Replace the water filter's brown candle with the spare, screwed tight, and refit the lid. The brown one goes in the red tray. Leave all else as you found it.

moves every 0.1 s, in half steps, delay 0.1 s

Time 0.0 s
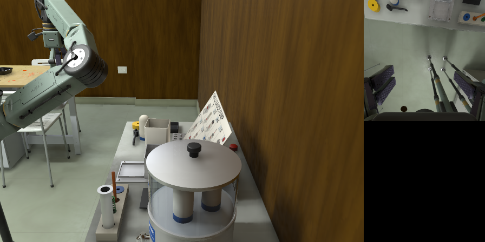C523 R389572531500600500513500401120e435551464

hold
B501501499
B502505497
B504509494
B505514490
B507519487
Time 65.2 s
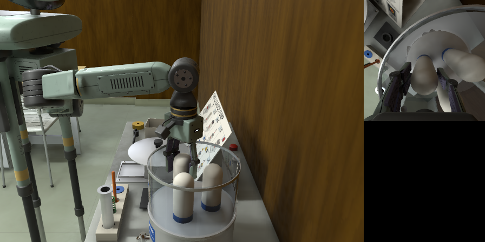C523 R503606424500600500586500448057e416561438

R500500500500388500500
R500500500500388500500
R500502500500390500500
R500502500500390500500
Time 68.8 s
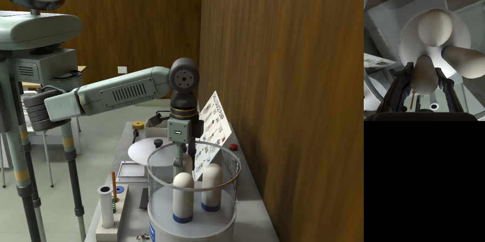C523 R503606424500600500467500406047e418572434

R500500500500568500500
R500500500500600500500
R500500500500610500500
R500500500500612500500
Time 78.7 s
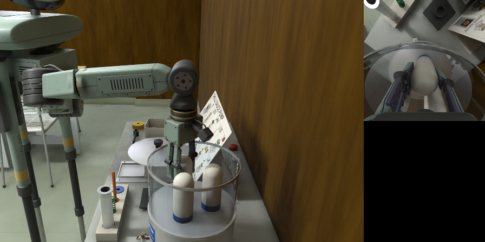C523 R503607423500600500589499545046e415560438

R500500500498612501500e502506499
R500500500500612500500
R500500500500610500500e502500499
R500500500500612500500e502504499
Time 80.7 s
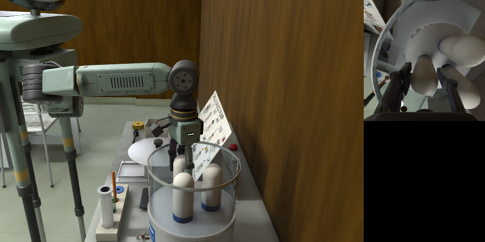C523 R503607423500600500562500422057e415559439

R500500500500404500500
R500500500500402500500
R500500500500404500500
R500502500500406500500
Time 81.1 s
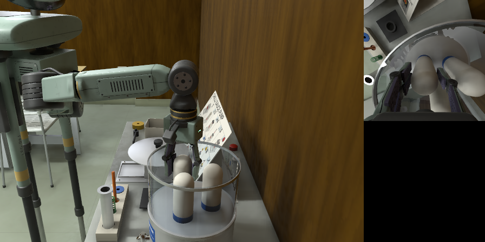C523 R503607423500600500596500472057e415563437

R500500500498404501500
R500500500498404501500
R501500502500402500500
R500500500501410502500
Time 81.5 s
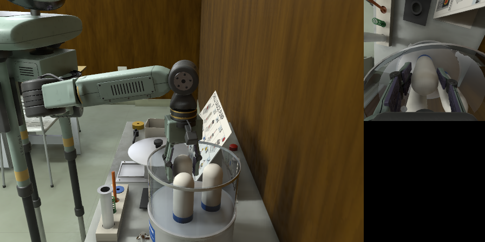C523 R503607423500600500591500541057e416566436

R500500500501442502500
R500500500500480500500
R500500500
hold
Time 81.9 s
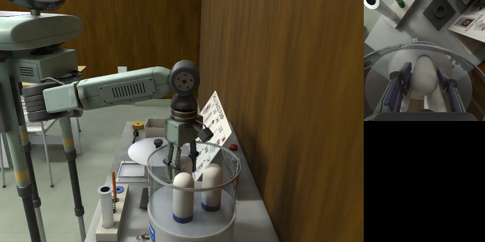C523 R503607424500600500571500570057e416567436

R500500500500502500481
hold
hold
hold
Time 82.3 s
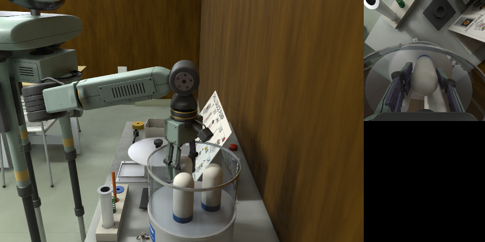C523 R503607424500600500572500570048e416567436

hold
hold
R500500500500506500500
R500500500500538500500
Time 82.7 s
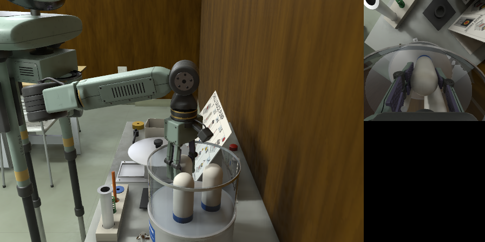C523 R503607424500600500572500569047e416567436

R500500500500574500500
R500500500500592500500e501492502
R500500500500596500500
R500500500500596500500
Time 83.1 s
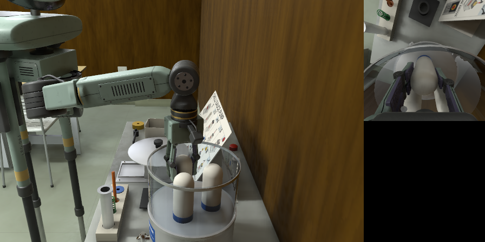C523 R503607424500600500597500523047e416565436

R500500500500596500500
R499500498500594500500
R499500498500590500500
R500500500500574500500
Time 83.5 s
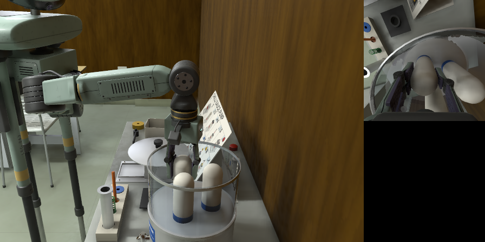C523 R504607424500600500589500455047e415561438

R500500500500552500500
R500500500500540500500
R498500501500538500500
R498500501500538500500
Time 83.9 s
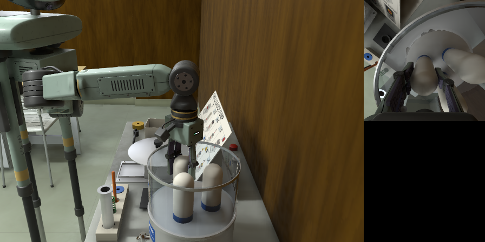C523 R504608424500600500563500423047e415559439

R498500501500536500500
R497500499500526500500
hold
hold
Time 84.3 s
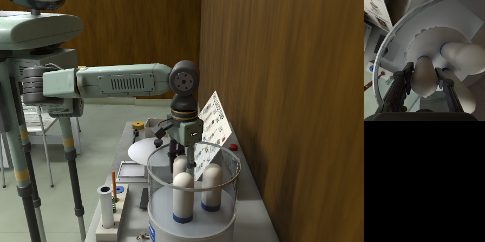C523 R504608424501600500552500414047e415558439

R500500500500500500500
hold
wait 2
R499500498500500500511
hold
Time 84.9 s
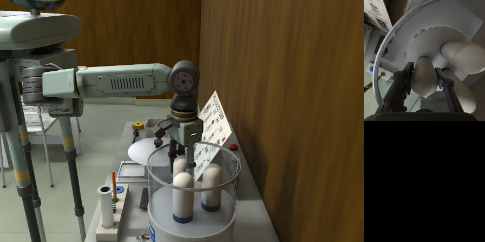C523 R504608424501600500552500414048e415558439

hold
hold
R501498502
R498488501500502500500
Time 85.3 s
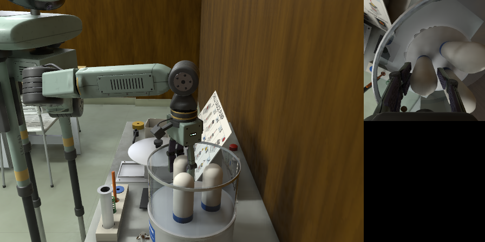C523 R504607424501600500552500414058e415558439

R497472499
R497450499498496501500
R499432503498488501500
R498430513500484500500
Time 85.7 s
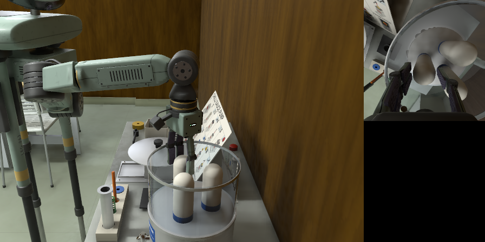C523 R503596424500600499556499417058e416554441

R494436523501482502500e510494506
R488454545501480502500e495502498
R483476569500478500500
R476492590500472500500
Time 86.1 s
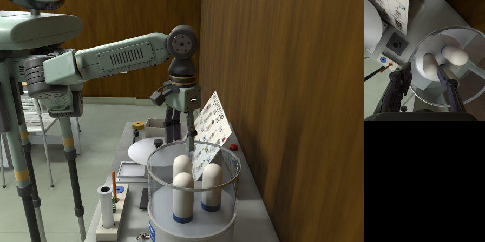C523 R500587435500600499568499427058e415552442

R471500602500468500500
R470508605501466502500
R472516608501464502500
R472528608503464501500
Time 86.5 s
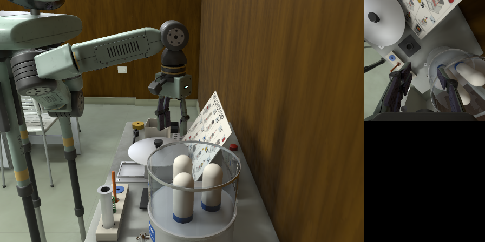C523 R495589455500600499583499444058e409551442

R472538604503464501500e494516489
R474546598503464501500e504524486
R475556597503464501500e522550477
R476558595501466502500e532554478
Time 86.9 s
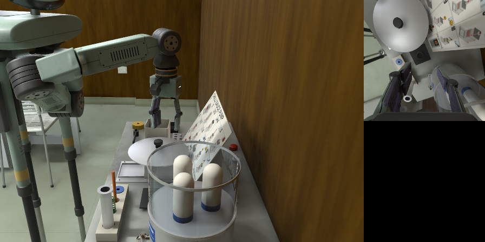C523 R489598476500600499594499467058e409556439

R476560595501466502500e534540486
R475558593502468499500
R475558593502470499500
R477554583501476502500
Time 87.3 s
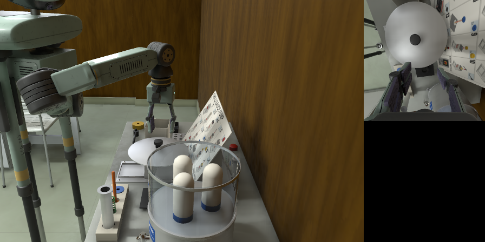C523 R484611496501600499600499490058e416562438

R481552574501480502500
R487542555503486501500
R490534537503490501500
R494520519
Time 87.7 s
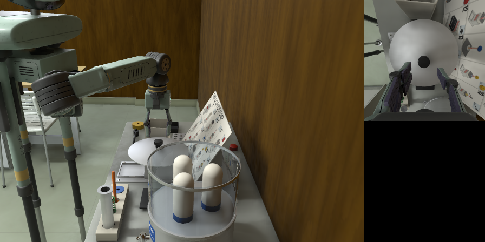C523 R481620509500600499600500502058e424563439

R499506507502498499500
R500500500
R499500498500500500500
hold
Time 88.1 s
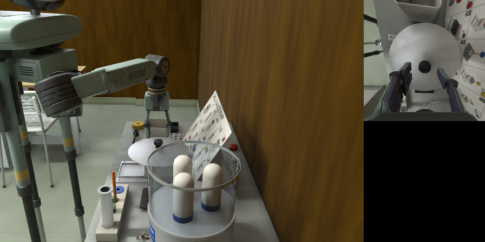C523 R481621509500600500600500503058e424563439

R500500500
R500504500
R500514500
R502524499e506518494
R502536499
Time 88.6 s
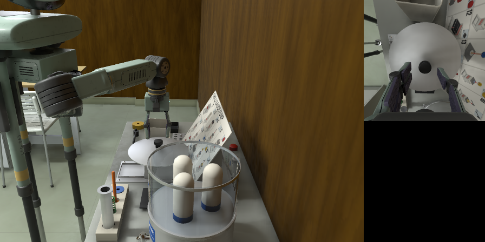C523 R481623509500600500600500503058e425565439

R502540499
R500534500
R501522502
R501510502
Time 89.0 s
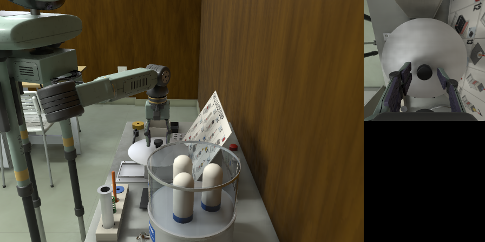C523 R481631509500600500600500503058e426568438

hold
hold
R500500500500500500466
hold
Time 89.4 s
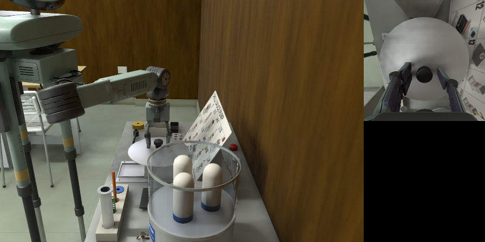C523 R481631509500600500600500503057e426568438

hold
hold
hold
hold
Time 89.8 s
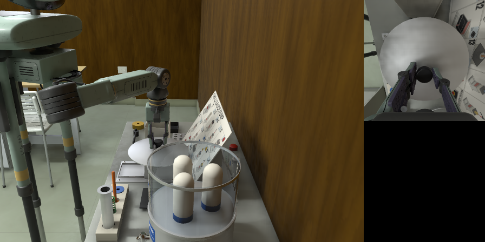C523 R481631510500600500600500503032e426568438

hold
hold
hold
hold
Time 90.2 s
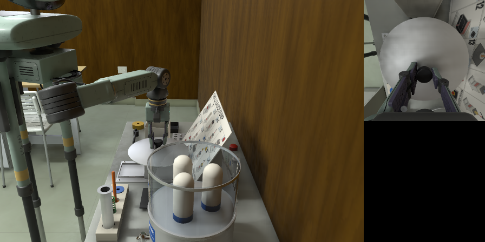C523 R481631510500600500600500503032e426568438

R500494500
R500480500
R500462500
R499438498
R502420492
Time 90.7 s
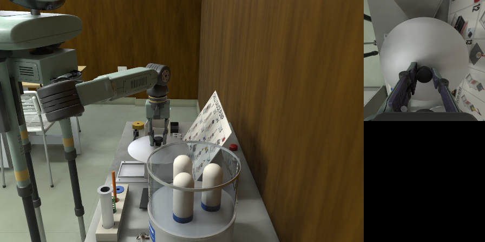C523 R481626509500600500600500503032e425565439

R508408477
R512406459e478482501
R518416440
R522424427
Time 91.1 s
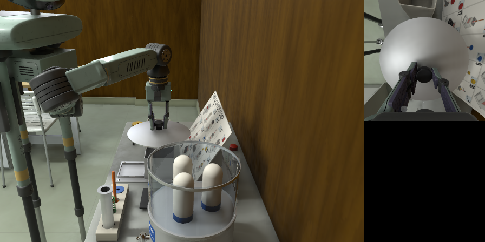C523 R483606503500600500600500503032e420560439

R524424419
R523428421
R526430418
R527436415
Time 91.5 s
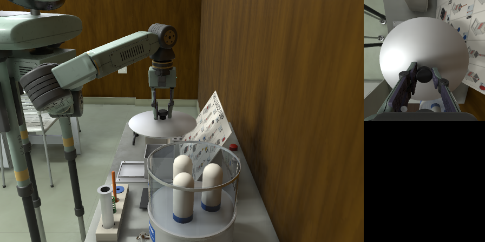C523 R489589484500600500600500503032e416558439

R528446410
R530460404e507502501
R532474396
R534486395
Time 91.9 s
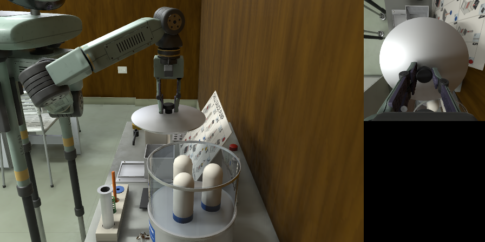C523 R495579464500600501600500503032e417557440

R533494393
R532500396
R533502393
R535502392
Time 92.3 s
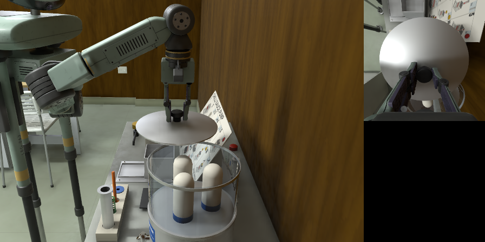C523 R501578444500600501600500503032e421558441

R535502392
R533500401e544492522
R527500415e546490525
R522504431e545496524
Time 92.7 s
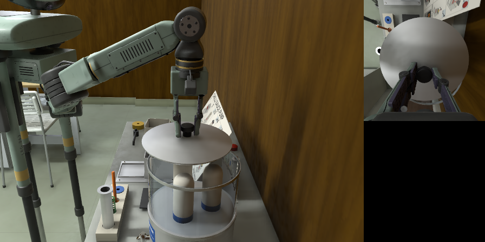C523 R507578422500600501600500503032e431557445

R516514455e527504513
R511518474
hold
R502502499
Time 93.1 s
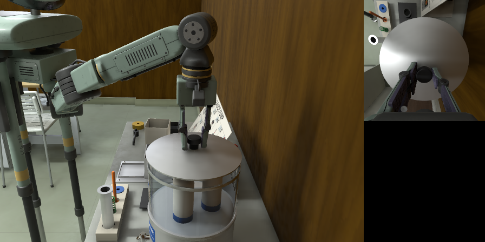C523 R510581413500600500600500503032e435559446

hold
hold
R500506500
R498512501
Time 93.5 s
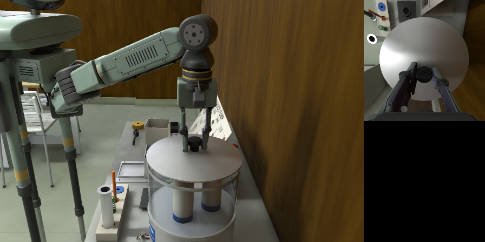C523 R510581413500600500600500503032e435559446

R497514499
R500512500
R500512500
R500510500
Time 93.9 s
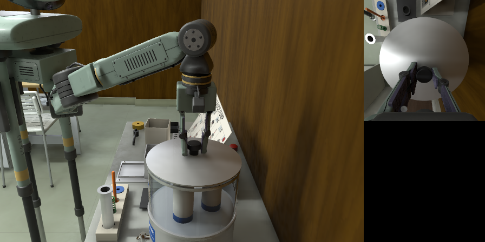C523 R510585413500600500600500503032e433560444

R500506500
hold
hold
R500500500
hold
hold
hold
R500498500
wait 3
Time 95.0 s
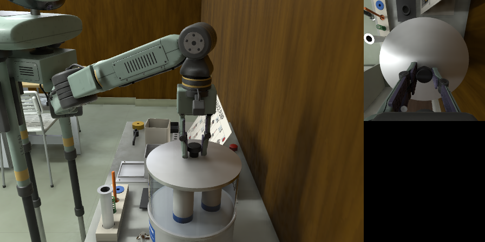C523 R510585413500600500600500503032e433560444

R500500500500500500538
hold
hold
hold
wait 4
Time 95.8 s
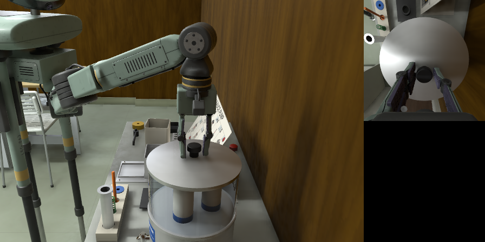C523 R510585413500600500600500503052e433560444

hold
hold
hold
hold
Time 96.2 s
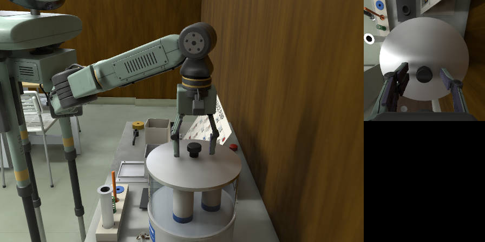C523 R510585413500600500600500503070e433560444

R500498500
R500486500499500498500
R500472500496500497500
R497456504495500496500
R491450509494500494500
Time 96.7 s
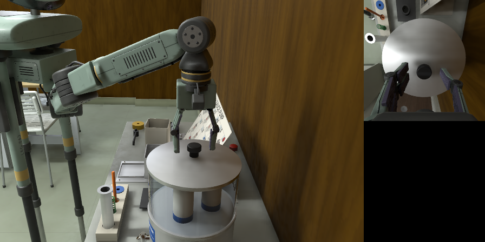C523 R510580414502600498600498503070e433558446

R476456522494500494500
R460468535494500494500
R444474548493500492500
R435478560493500492500
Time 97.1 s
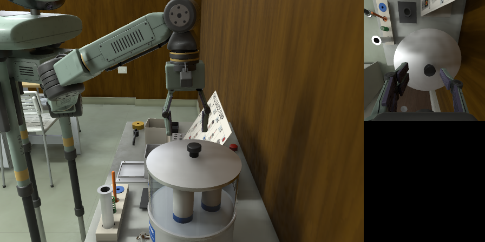C523 R500571422508599492600492503070e420554443

R435482560493500492500
R444486553496500493500
R456490540498500496500e451502493
R470492528499500498500e475512491
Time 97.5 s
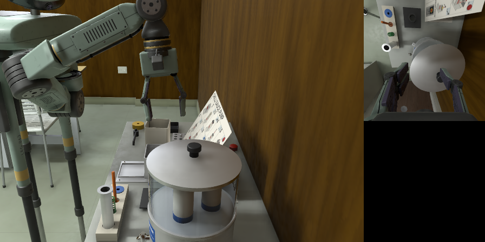C523 R490569432512599488599488503070e403552440

R485496515e492512493
hold
hold
hold
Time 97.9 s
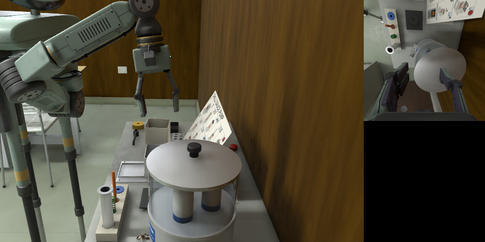C523 R488568433513598488599487503070e402554439

hold
hold
hold
hold
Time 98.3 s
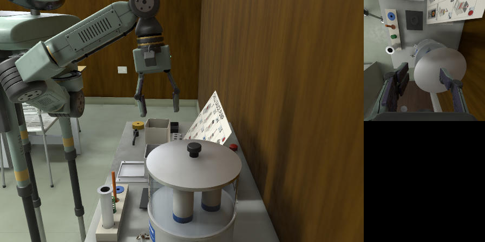C523 R488568434513598488599488503070e402554439

hold
hold
hold
hold
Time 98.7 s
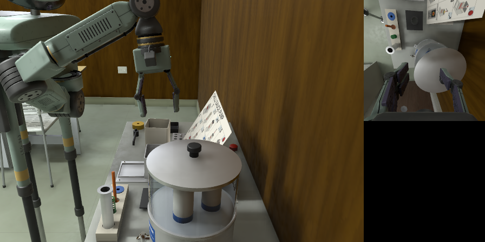C523 R488568434513598488599488503070e402554439

done
